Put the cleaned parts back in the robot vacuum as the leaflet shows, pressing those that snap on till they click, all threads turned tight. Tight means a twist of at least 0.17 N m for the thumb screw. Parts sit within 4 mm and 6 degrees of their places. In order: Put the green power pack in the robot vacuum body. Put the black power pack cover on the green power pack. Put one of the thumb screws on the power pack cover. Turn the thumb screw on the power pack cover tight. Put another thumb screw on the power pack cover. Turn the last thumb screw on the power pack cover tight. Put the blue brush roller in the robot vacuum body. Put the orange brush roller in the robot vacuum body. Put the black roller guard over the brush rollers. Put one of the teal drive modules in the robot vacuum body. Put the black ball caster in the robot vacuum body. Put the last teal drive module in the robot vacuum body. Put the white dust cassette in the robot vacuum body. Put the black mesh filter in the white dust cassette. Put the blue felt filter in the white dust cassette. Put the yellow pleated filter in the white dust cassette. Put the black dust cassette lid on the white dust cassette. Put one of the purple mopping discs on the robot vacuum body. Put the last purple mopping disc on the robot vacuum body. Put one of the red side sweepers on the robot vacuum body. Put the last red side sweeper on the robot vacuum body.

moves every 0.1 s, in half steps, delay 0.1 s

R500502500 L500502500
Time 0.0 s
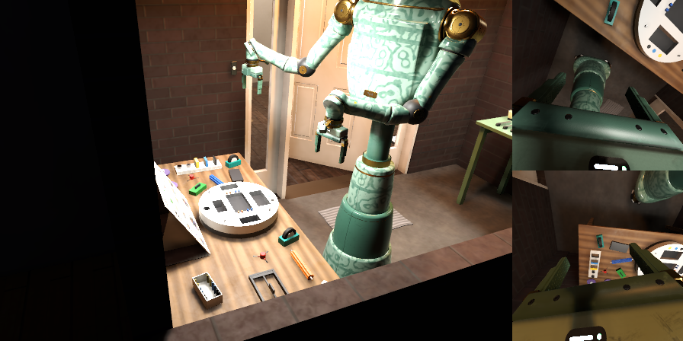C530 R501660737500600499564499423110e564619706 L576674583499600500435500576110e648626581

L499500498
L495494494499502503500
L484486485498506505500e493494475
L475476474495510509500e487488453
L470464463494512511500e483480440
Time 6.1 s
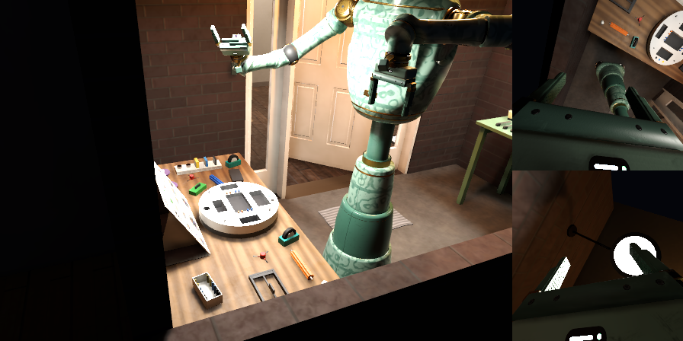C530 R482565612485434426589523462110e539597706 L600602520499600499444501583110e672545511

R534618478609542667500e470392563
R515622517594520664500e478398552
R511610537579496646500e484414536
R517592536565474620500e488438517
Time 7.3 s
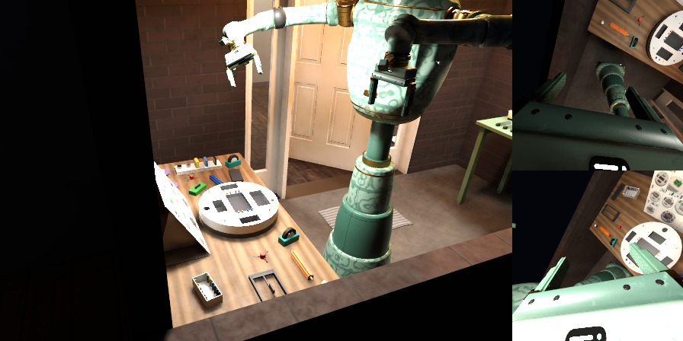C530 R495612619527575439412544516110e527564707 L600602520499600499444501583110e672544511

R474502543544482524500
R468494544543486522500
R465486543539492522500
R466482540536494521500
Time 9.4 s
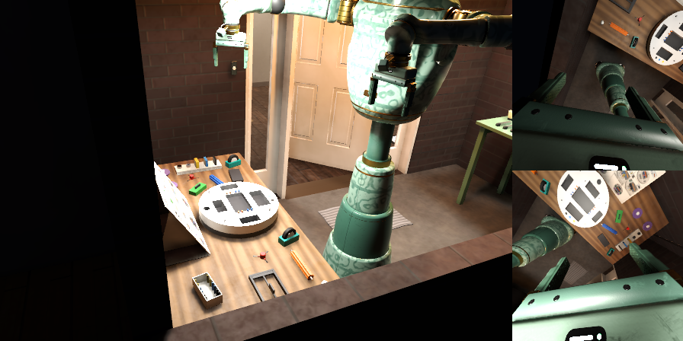C530 R479605640500600499401500517110e524550697 L600603520499600499444500583110e672545511

R500526500e500526500 L501526502e500526500
R500532500e500532500 L500532500e500530500
R501538502e500536500 L500538500e500536500
R501544502e500542500 L500544500e500542500
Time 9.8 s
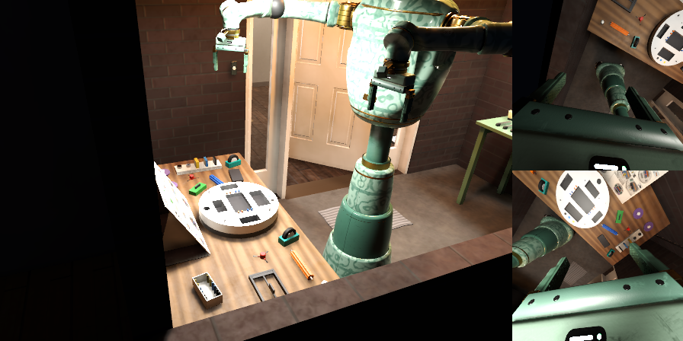C530 R479611640500600499401500517110e524557697 L600609520499600499444500583110e672552511

R502550499e500546500 L501550502e502546499
R502556499e500548500 L503556501e502548499
R500554500e500548500 L502554499e502548499
R501550502e500548500 L500550500e500548500
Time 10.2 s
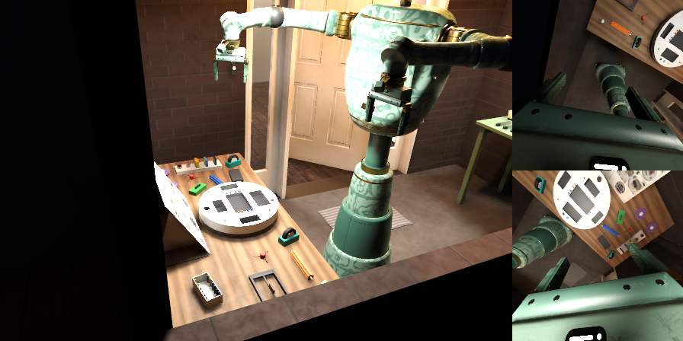C530 R479622640500600499401500517110e524567697 L600620520499600499444500583110e672563511

R501546502e499546503 L500548500e500546500
R500548500e498546501 L501548502e502546499
R500544500e500544500 L501544502e502542499
R502546499e498544501 L500546500e502544499
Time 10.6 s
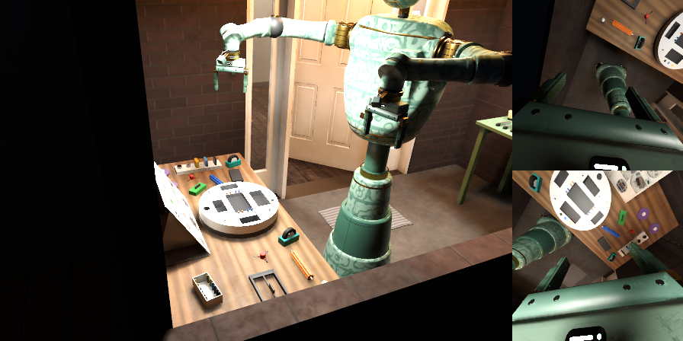C530 R479632640500600499401500517110e524577698 L600630520499600499444500583110e672572511

R503548501e498546501 L500548500e502544499
R501550502e498546501 L502550499e502544499
R500548500e498546501 L503548501e499548498
R500544500e498544501 L501544502e499544498
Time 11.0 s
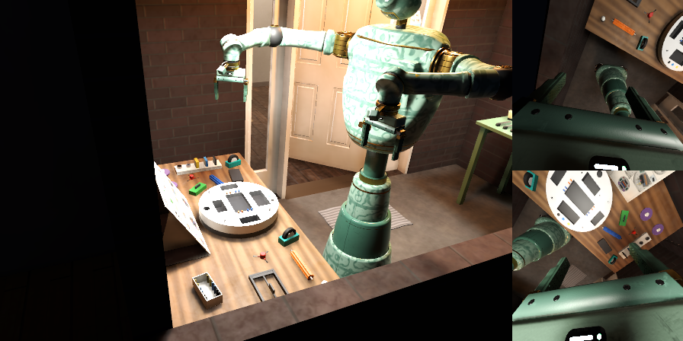C530 R479642640500600499401500517110e524588698 L600640519499600499444501583110e672583510

R503542501e498542501 L500542500e499540498
R501540502e498540501 L500542500e499540498
R500544500e498542501 L501544502e501542497
R500542500e498542501 L501542502e501540497
